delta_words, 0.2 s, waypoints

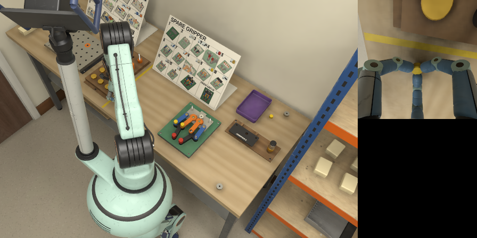R -282 1314 991, 0 100 -1, 87 1 49, 13, tips 0 -16 131, 13 7 130, -11 6 130. Base. Camera 1322, 0 83 55, 100 0 0

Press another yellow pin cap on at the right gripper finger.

R right 14 up 37 near 8 close 13t500509494i488494492m511494492 B500500500
